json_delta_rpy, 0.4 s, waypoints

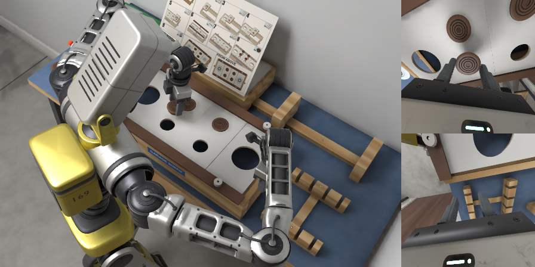R 414 -253 1031, 0 0 -100, 93 37 0, 45. L 348 142 1014, -9 3 -100, -23 -97 -1, 56. Base. Camera -150 -693 2208, 34 47 -81, 84 -55 3

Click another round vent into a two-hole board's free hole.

{"right": {"position": {"x": -0.1, "y": 0.0, "z": 0.8}, "rotation": {"roll": 0.1, "pitch": -0.1, "yaw": 0.0}}, "left": {"position": {"x": -1.8, "y": -118.5, "z": 1.3}, "rotation": {"roll": -0.2, "pitch": 1.1, "yaw": -3.9}, "grip": 0.38}}
